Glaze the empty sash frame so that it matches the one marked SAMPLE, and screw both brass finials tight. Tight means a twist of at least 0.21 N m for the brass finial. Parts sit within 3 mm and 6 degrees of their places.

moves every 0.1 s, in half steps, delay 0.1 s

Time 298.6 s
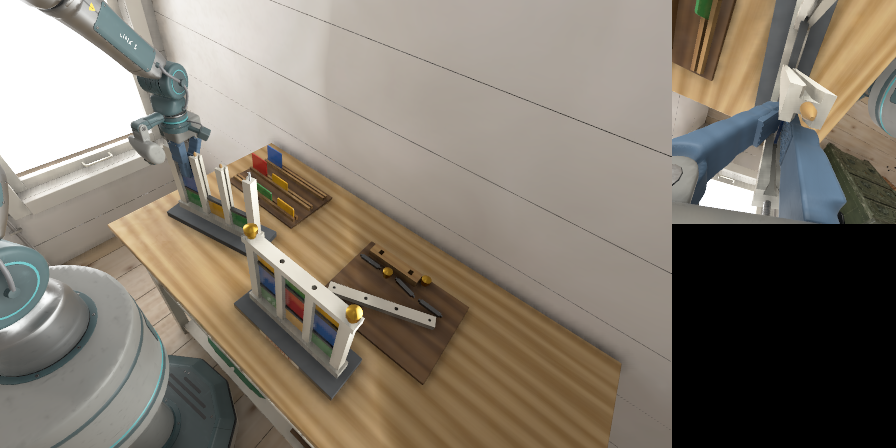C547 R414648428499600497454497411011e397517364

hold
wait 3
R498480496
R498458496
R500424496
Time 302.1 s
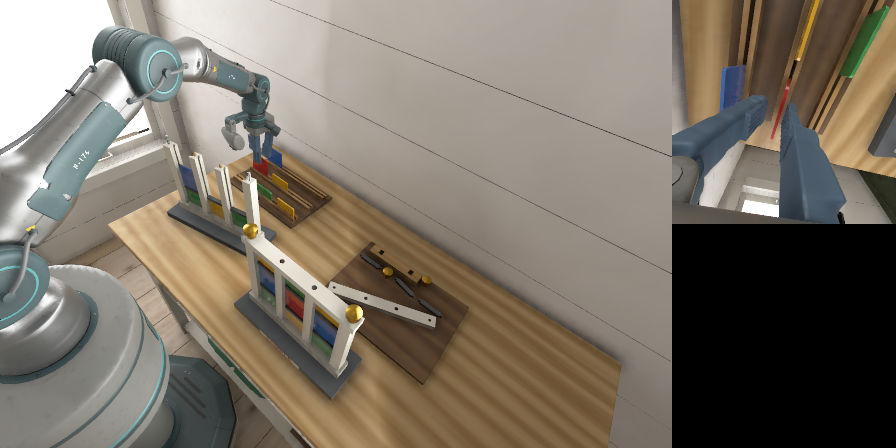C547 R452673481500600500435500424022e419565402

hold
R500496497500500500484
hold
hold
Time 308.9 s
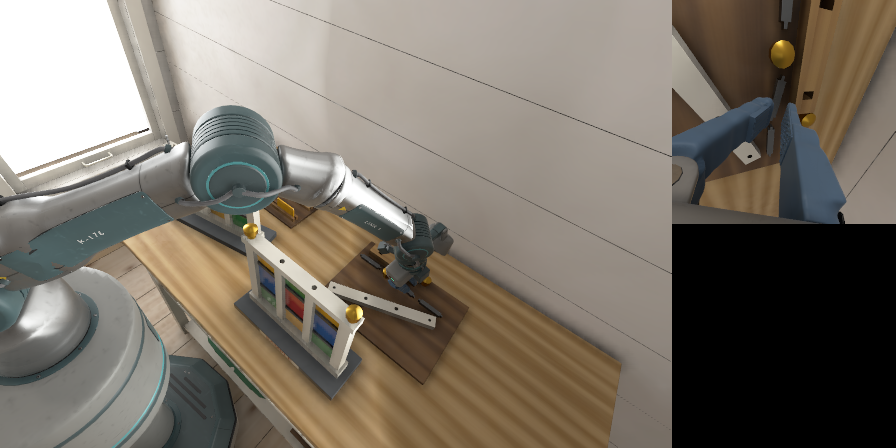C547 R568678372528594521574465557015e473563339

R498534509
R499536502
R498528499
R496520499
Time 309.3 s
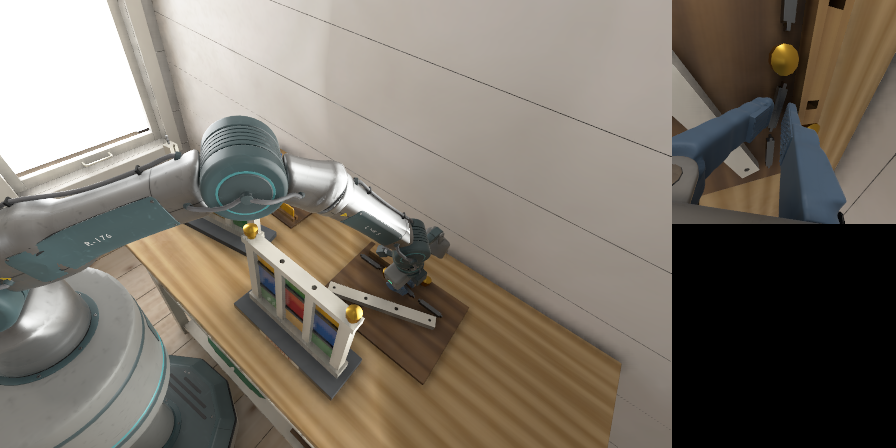C547 R568684373527594521574465558015e475567340

hold
hold
hold
R498498499500500500493
hold
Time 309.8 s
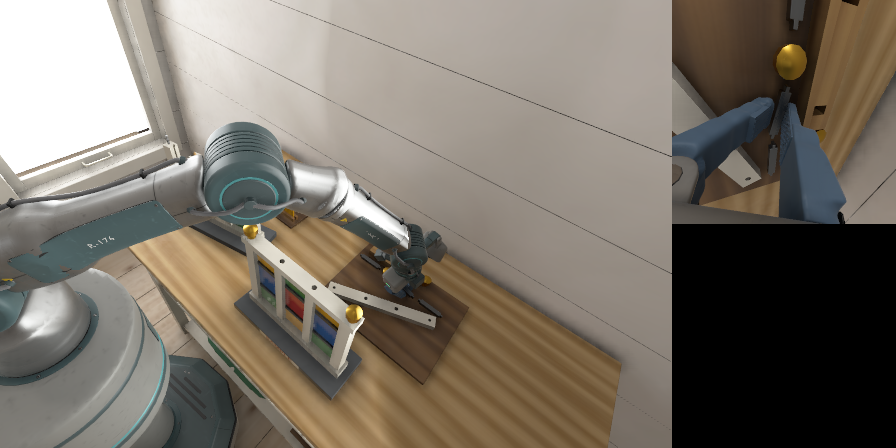C547 R568687373527594521574465558015e476569340

hold
hold
hold
R497498500500500500497
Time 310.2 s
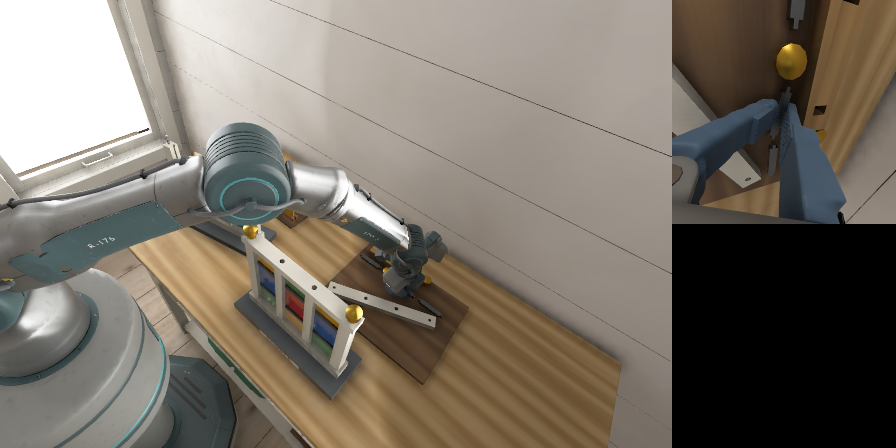C547 R568687373527594521574465558010e476569340

hold
hold
R497476500
R493454502501498498500
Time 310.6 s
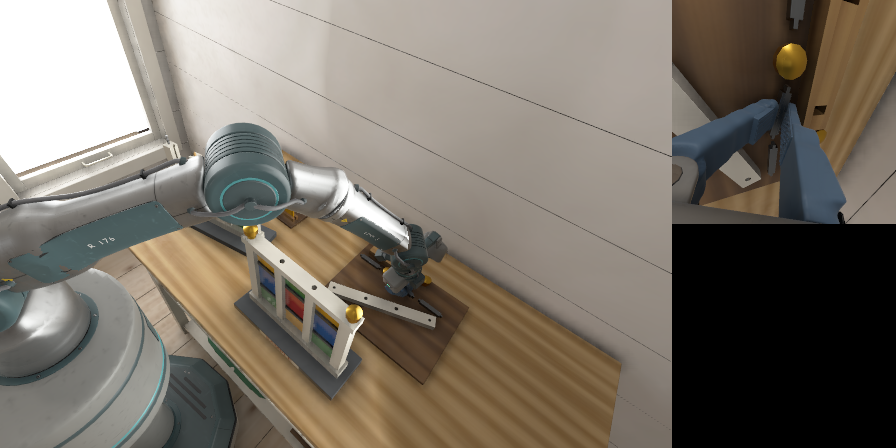C547 R568687373527594521574466558010e476569340

R474436510501484498500
R447438522500466500500
R421440535500446500500
R400442545500432500500
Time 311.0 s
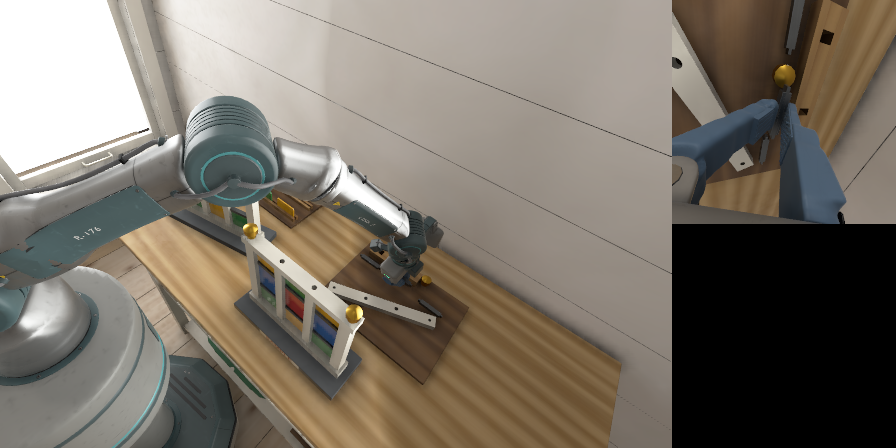C547 R562676376524594525564465568010e472560339

R388444550500424500500
R386444552501422502500
R386444549501422502500
R387444548501422502500
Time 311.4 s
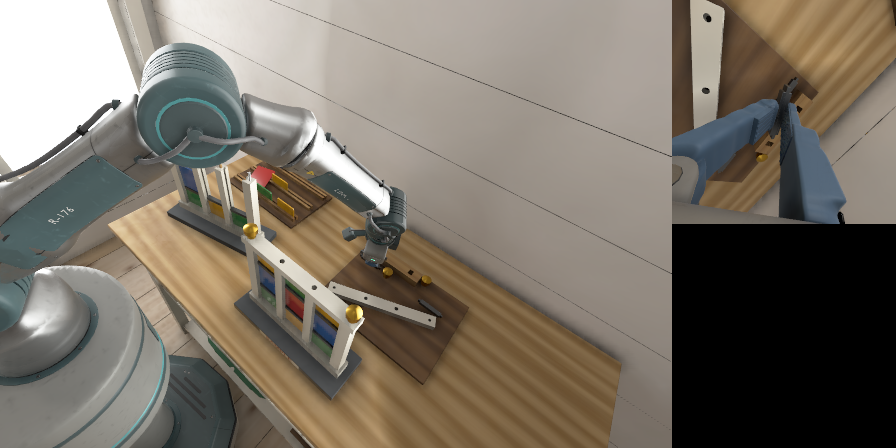C547 R540665386509593534521464591010e463547340

R386444548500422502500
R385444548500422502500
R385444546500422502500
R384442546500422502500
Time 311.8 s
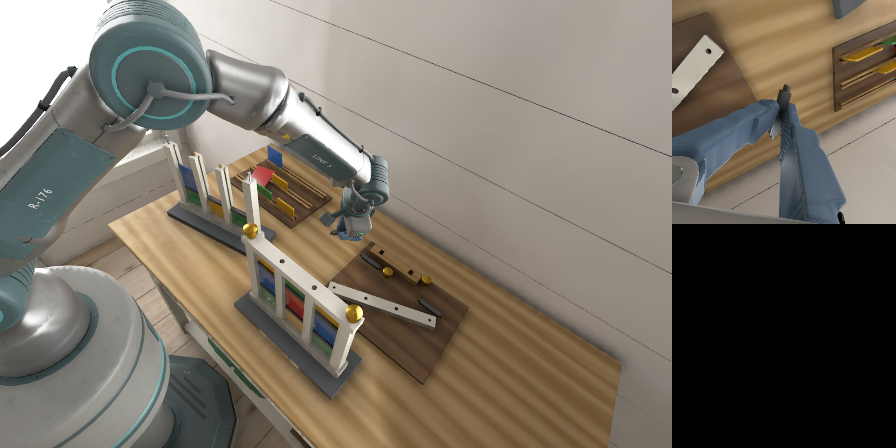C547 R518654396490593534471464589010e454537343

R386444545501422503500
R388444545500422504500
R388444543499424504500
R387442543500424503500
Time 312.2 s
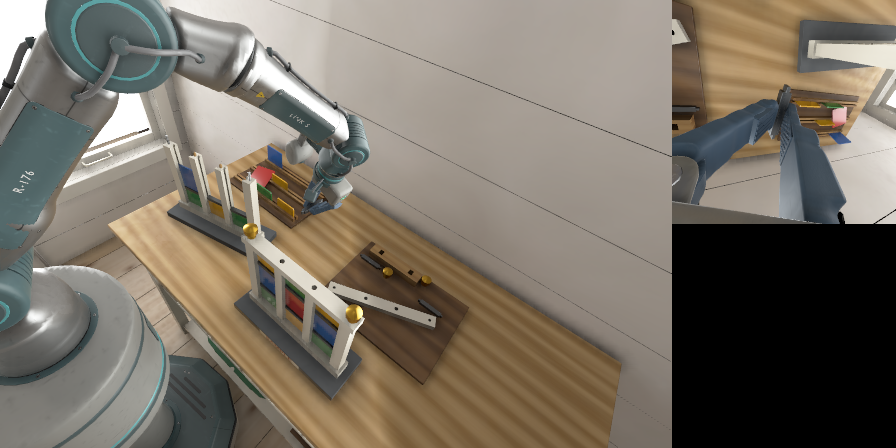C547 R495643405473593524430464562010e444531349

R386442543500422503500
R388444542499422503500
R390444543499422503500
R389444544499422502500
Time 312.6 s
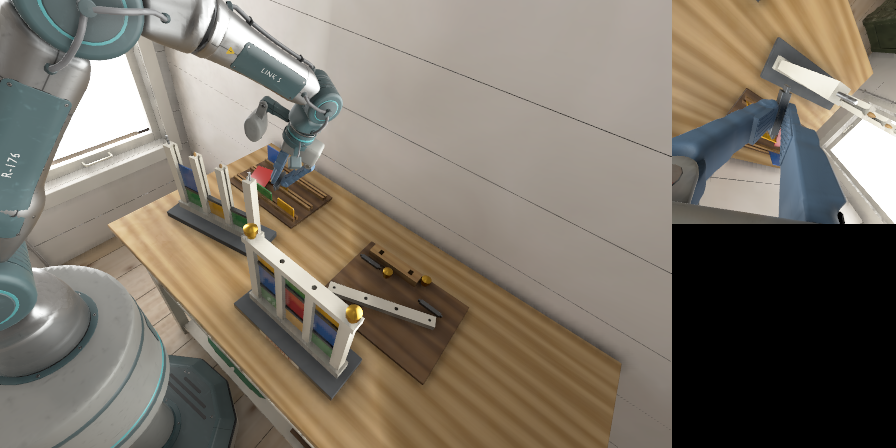C547 R473632413464593507409463517010e434526355

R390444544500422502500
R391444542500424502500
R393442540500424502500
R396444540498424501500
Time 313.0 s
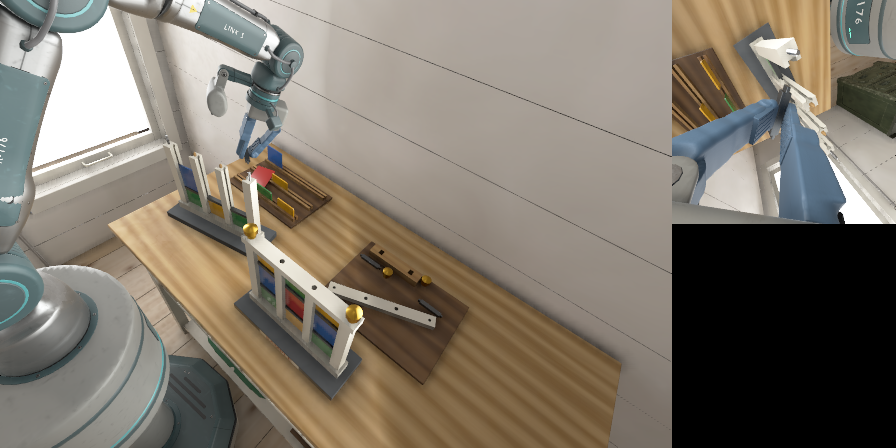C547 R452621422465593487413463468010e422523361

R405452536499422502500
R414460531499424502500
R425472521499432502500
R430486512499446501500
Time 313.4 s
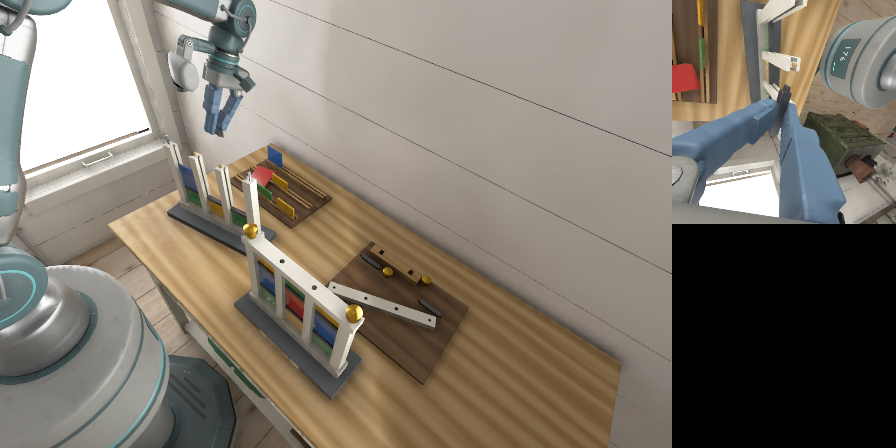C547 R433612429477593470442462428010e410522366

R422512497500468500500
R414534483
R429542476
R457534477501502502500
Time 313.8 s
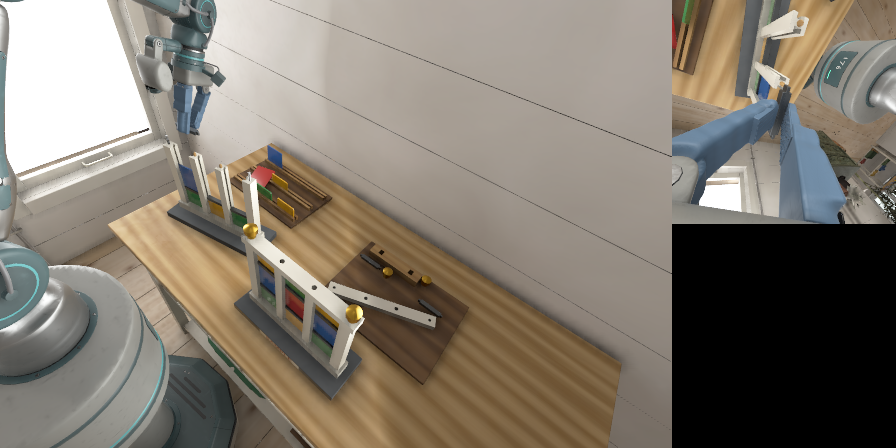C547 R417616428484592466458462418010e401520367

R484520486
R495506494
hold
hold
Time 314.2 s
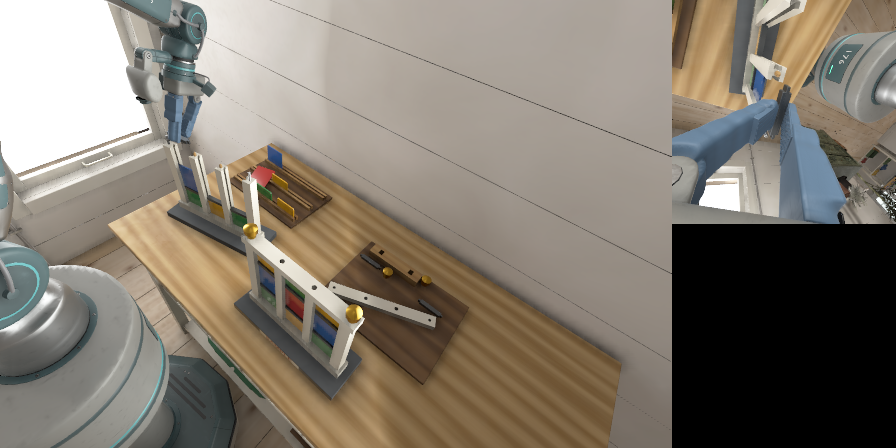C547 R413620426483592466457462418010e399519366

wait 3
R502498495
R503498494
hold
hold
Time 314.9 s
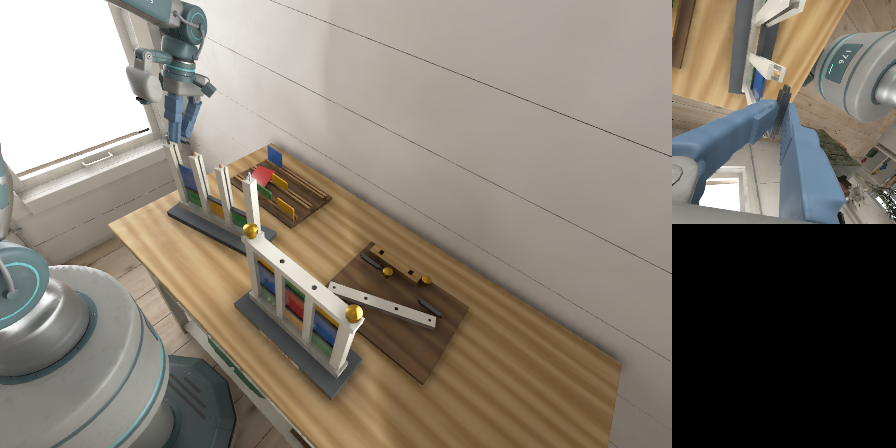C547 R414620426482592466457462418010e399519366

hold
R500512500498500501500
R498526501
R498532501497500504500
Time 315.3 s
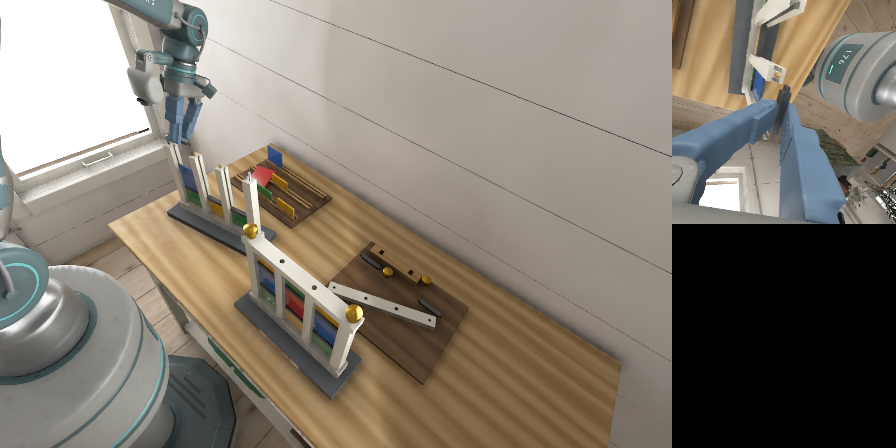C547 R414622426482592465458461418010e400519366

R498528501
R499522498
R501518497
R501508497
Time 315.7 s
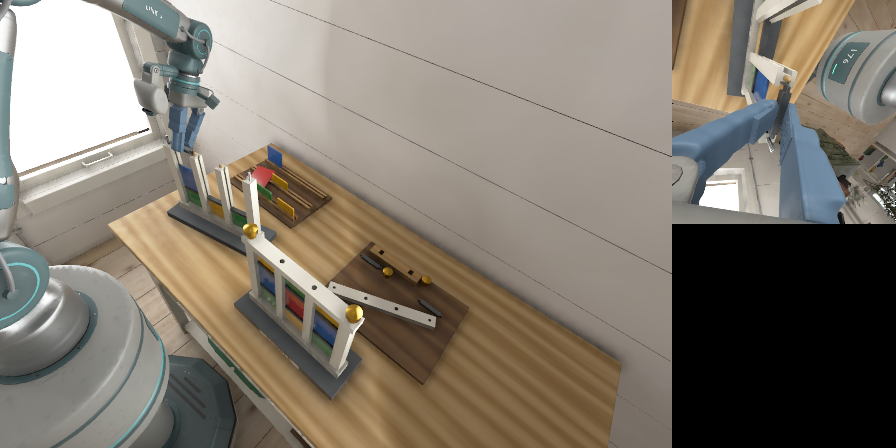C547 R413628427481591464458459419010e401522370

hold
hold
R501510497
R501528497
R501546497
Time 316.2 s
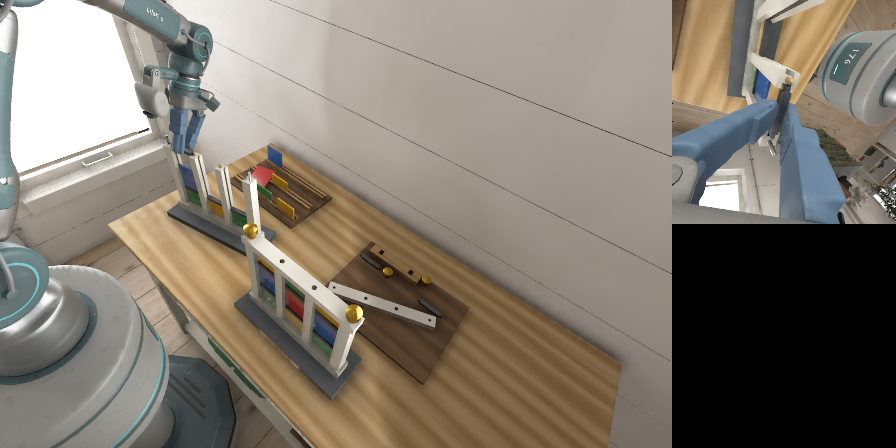C547 R413630427481592465458460419010e401522371

R499554498
R499548498
R501534497
R501516497
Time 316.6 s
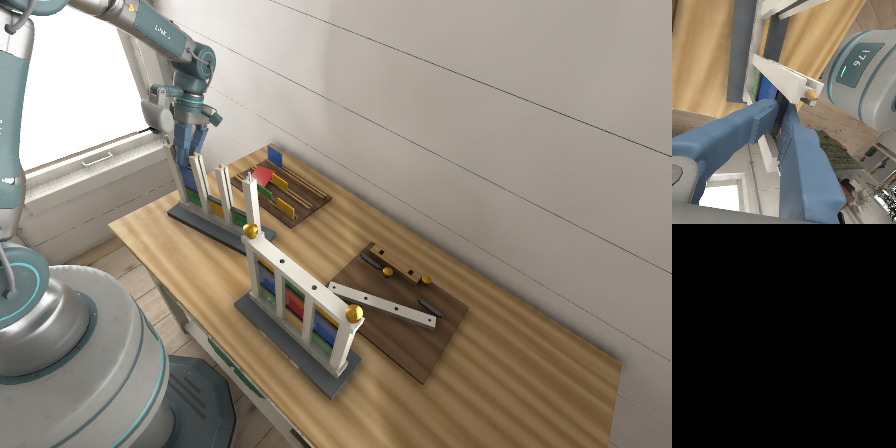C547 R413640427481591464458459419010e403525375

hold
hold
hold
R501498497500500500506
hold
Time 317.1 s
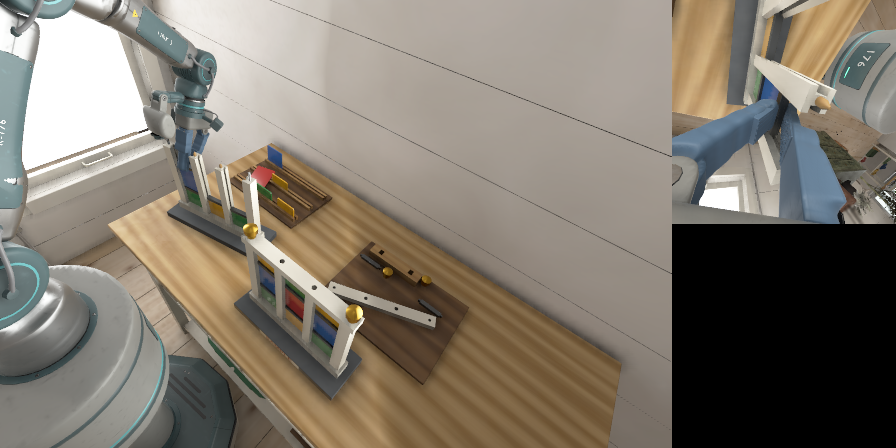C547 R413642427481592464458460419010e403526376

hold
hold
hold
hold
R499474498
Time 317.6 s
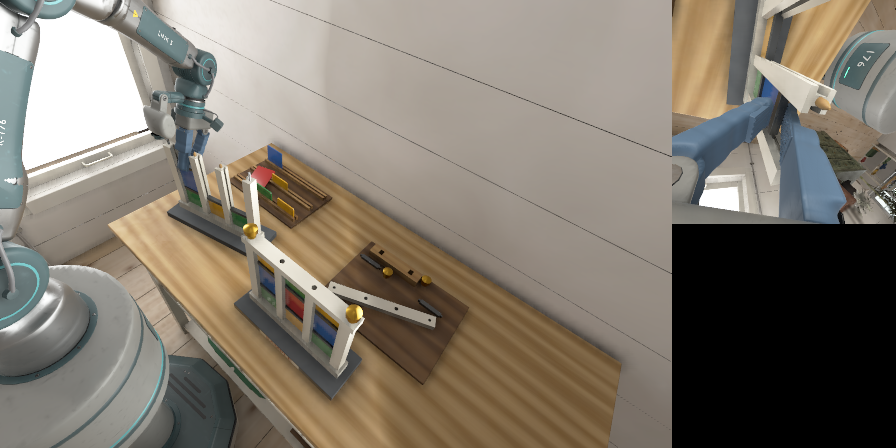C547 R413642427481591464458460419016e403526376

R499448498
R501410497502500499500
R507396501505502497506
R536424522512506494500
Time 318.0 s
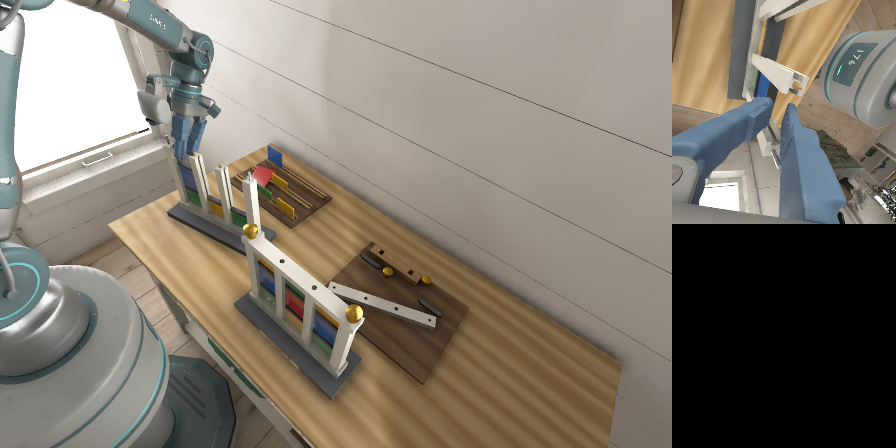C547 R414630427481592465458461418016e402523372

R567478542516512492500
R587534555516512491500
R590564557516510491500
R588578557514508489500
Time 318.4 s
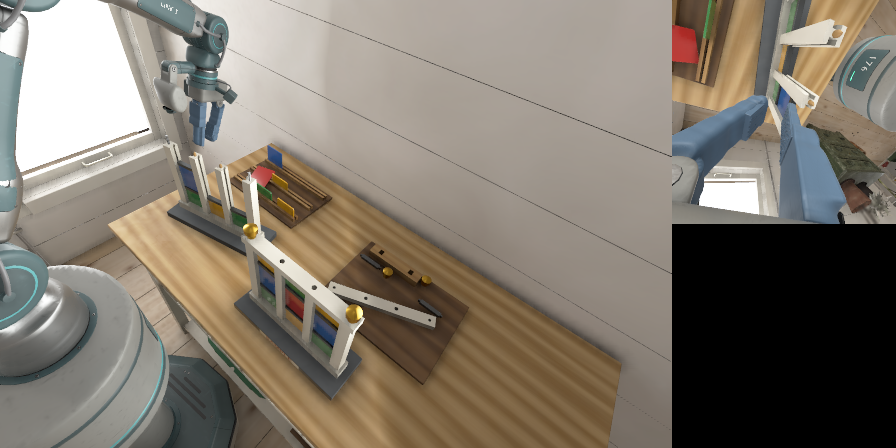C547 R427628436484596476450471418022e405523370

R590580557514510489500
R589582557514510489500
R590580556517508489500
R590580557516508489500
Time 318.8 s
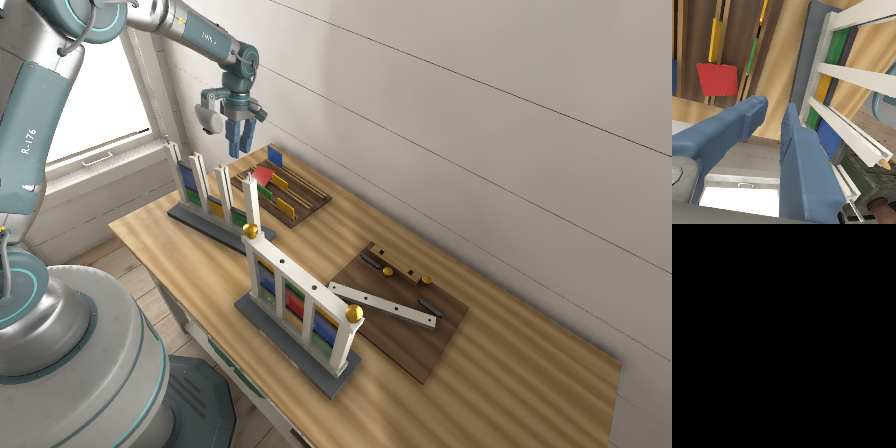C547 R445645448490598485444482419022e414533380

R589580557516508488500
R588580557513510488500
R583574553513508488500
R565558541513506490500
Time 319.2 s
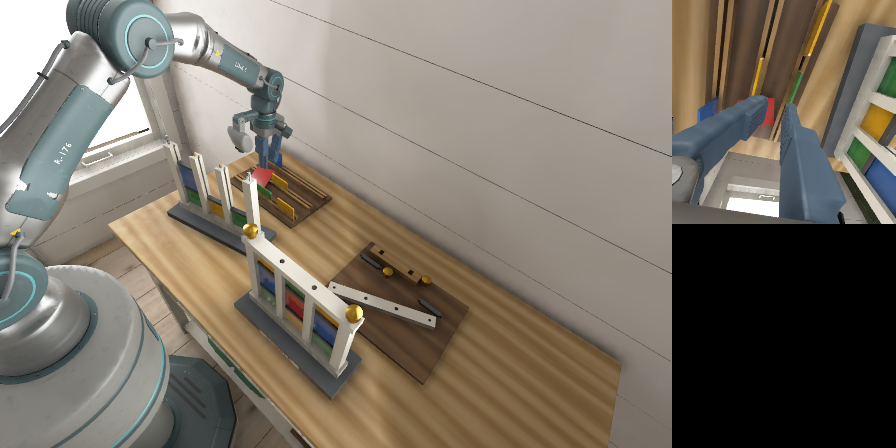C547 R463661459496600495438493422022e424547389

R545540528509504492500
R523518515
R508506504503502497500
hold
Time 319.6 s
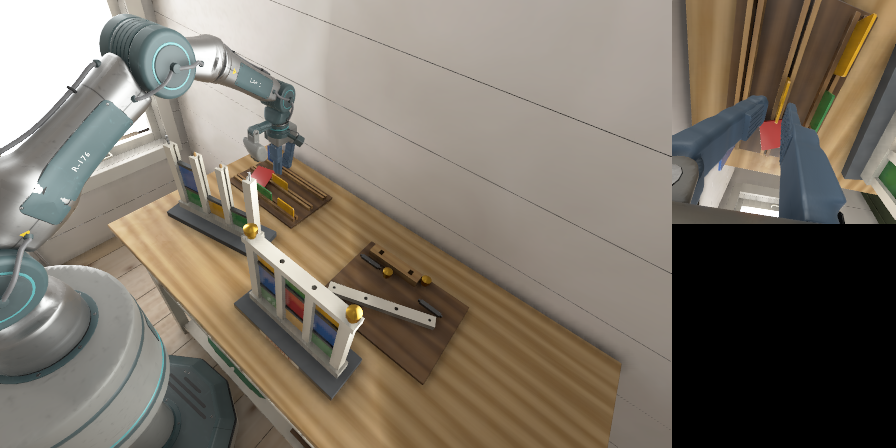C547 R471668465500600499436499423022e429557393

hold
hold
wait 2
R497498500
hold
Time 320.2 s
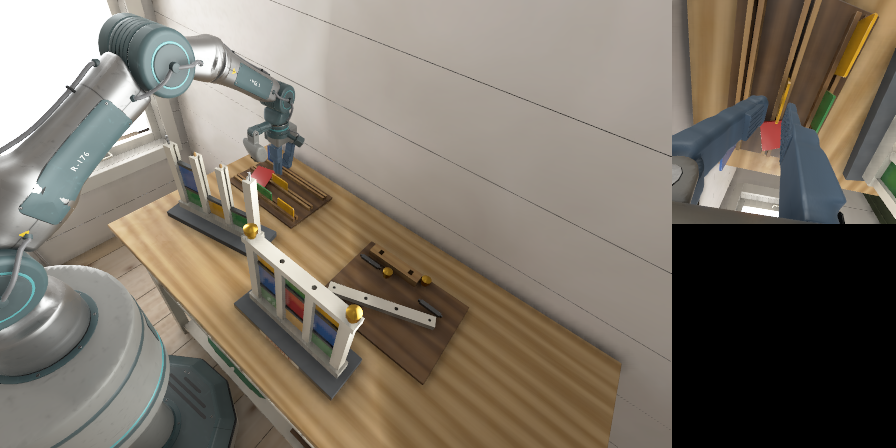C547 R471669464500600500435500424022e429556393

hold
hold
R499512496
R499528496
R499542496
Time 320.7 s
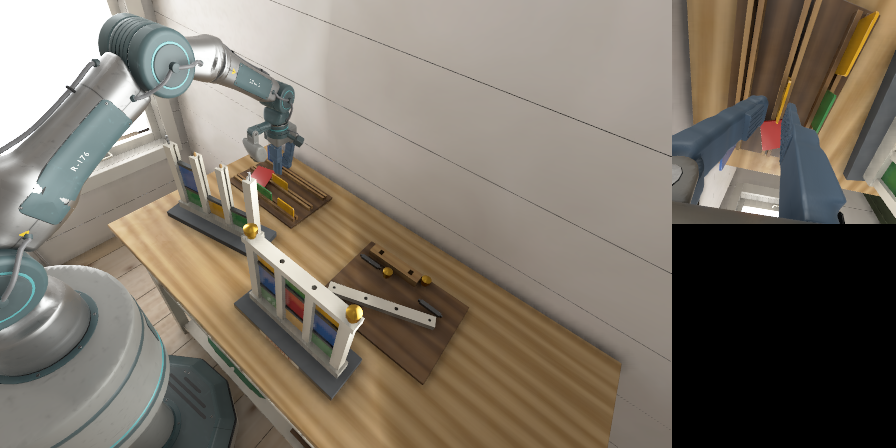C547 R471669465500600500435500424022e429557393

R499544498
R499542498
R500532500
R502516499
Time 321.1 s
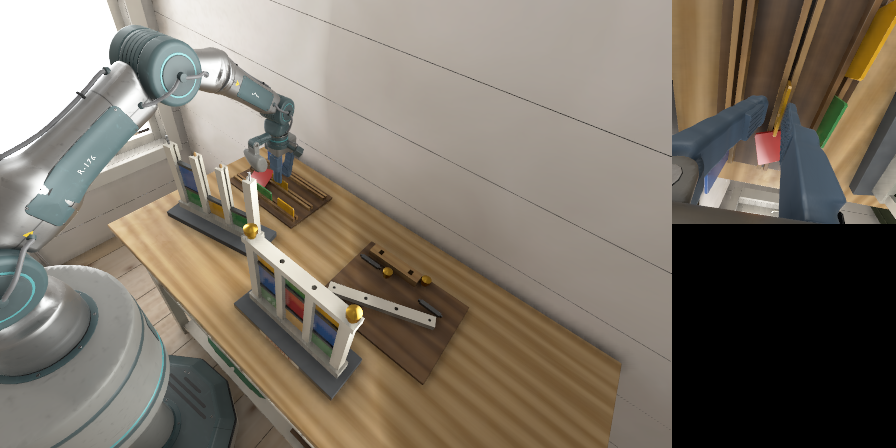C547 R471679464500600500435500424022e430562395

hold
hold
R499498498500500500484
R499498498
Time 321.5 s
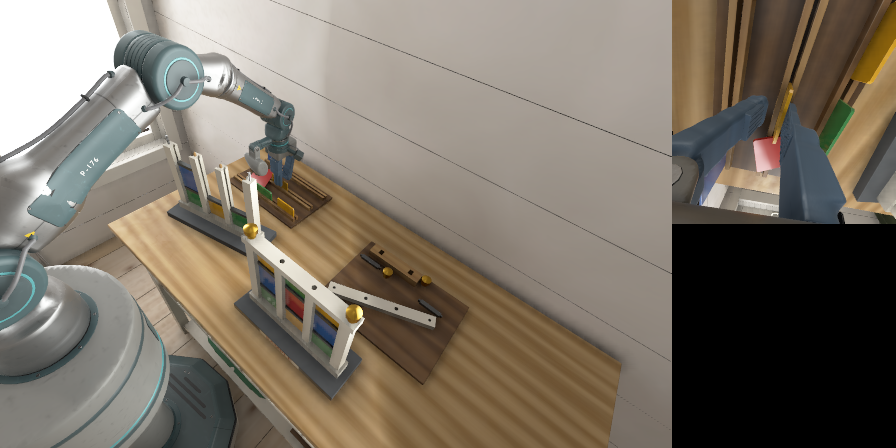C547 R471681464500600500435500424022e431563396

hold
hold
hold
hold
R499476498500500500497
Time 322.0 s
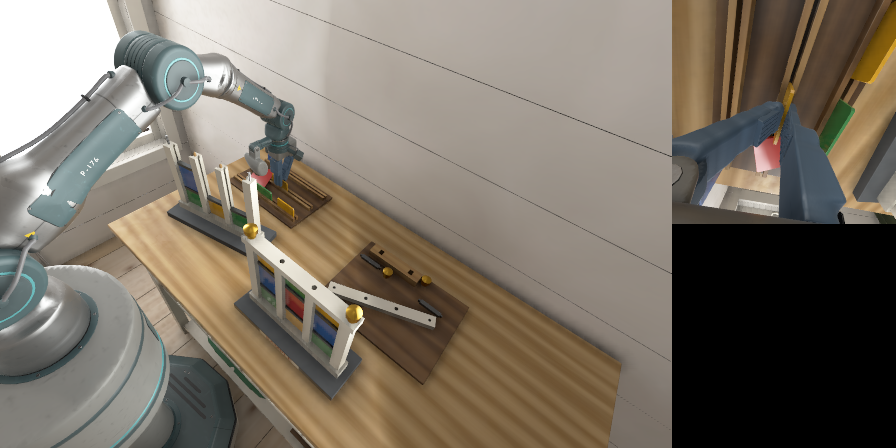C547 R471681464500600500435500424003e431563396

R497452497
R488418492
R475400482500498500500
R453396469500494500500
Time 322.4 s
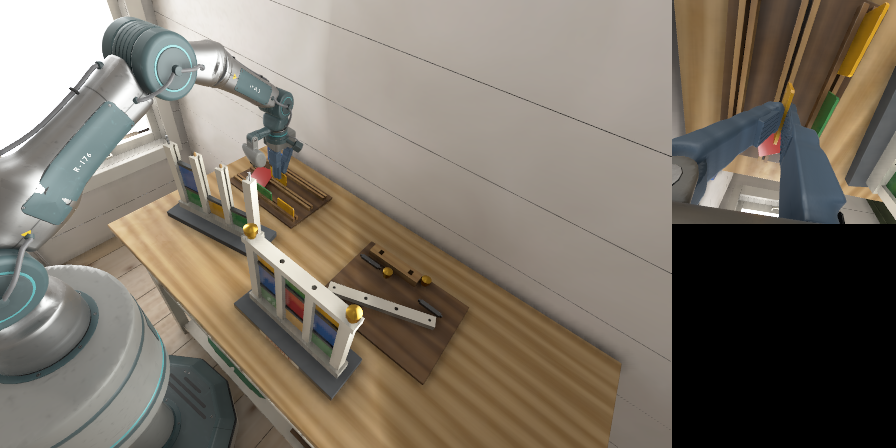C547 R469670464500600500436500424003e429558393

R433408454498490501500
R419418448498490501500
R416420444498490501500
R415422444497490502500
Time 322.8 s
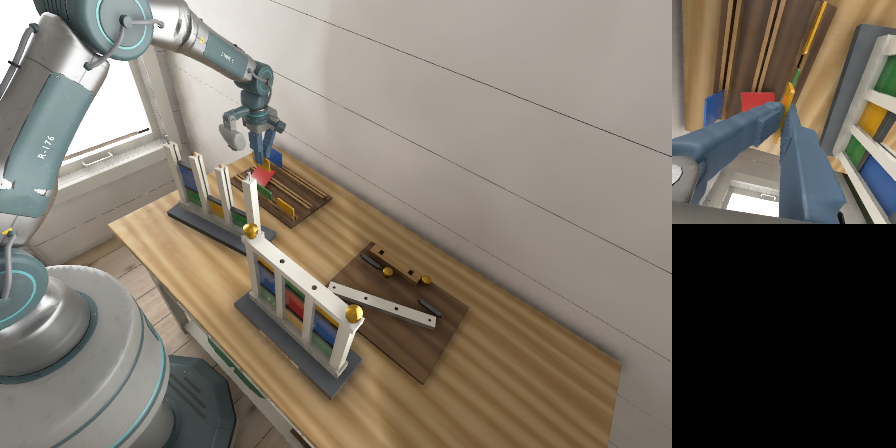C547 R456652455500600500440500420003e420539384

R414424444497490502500
R415424445497490502500
R416422444497490502500
R415422443497490502500
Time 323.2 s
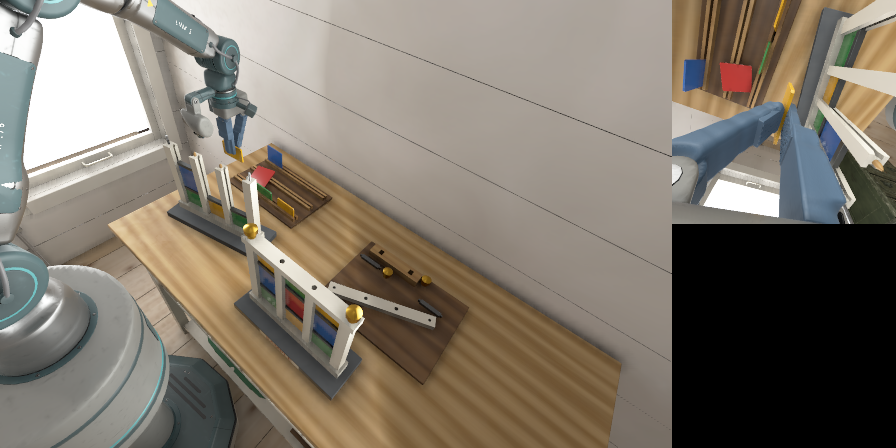C547 R439637444500600499446499416003e408524371

R414424443497490502500
R416426446498490504500
R421430449498492504500
R441444460498494501500
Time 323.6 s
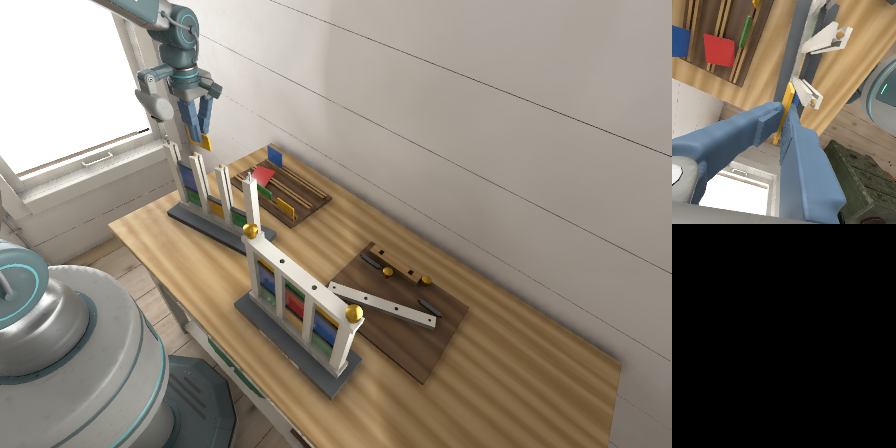C547 R422622433499600498452498412003e398513356

R460462472498496501500
R478480484
hold
hold
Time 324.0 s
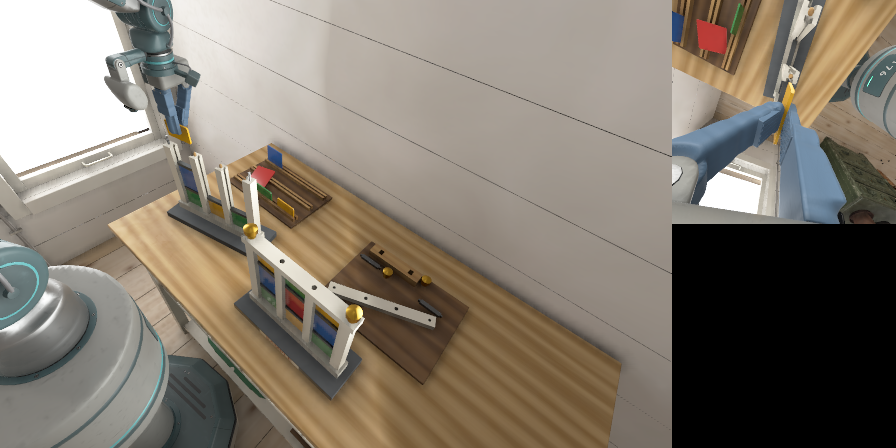C547 R415615428499600498454498411003e393509347

hold
R499512498498498501500
R498526496
R498534496498500501500
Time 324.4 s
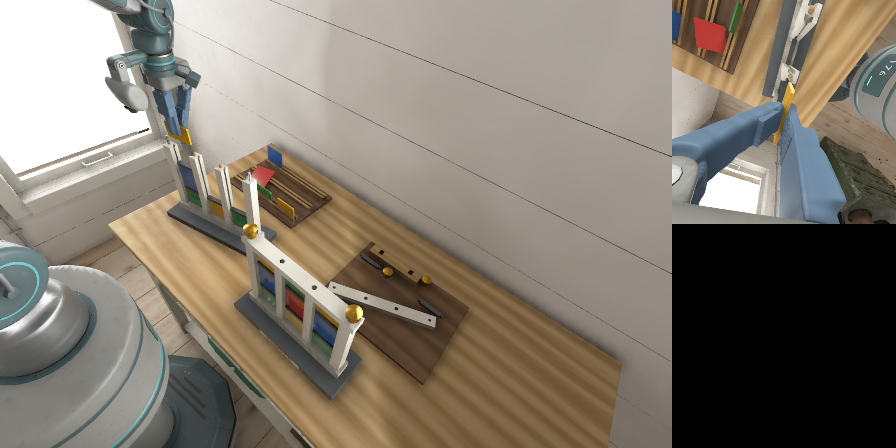C547 R415617428499600497454496411003e393510348

R500532496
R500530496
R500530496
R499538498
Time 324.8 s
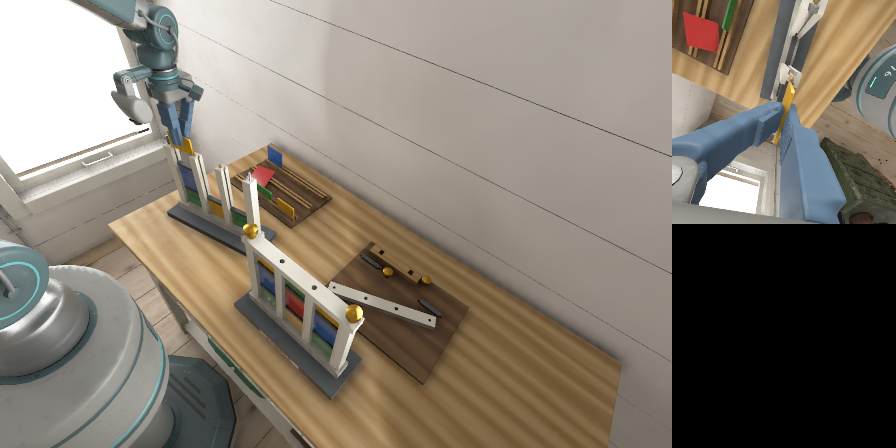C547 R415624428498600496454496411003e394511351

R499546498
R499544498
R499534498
R499516498
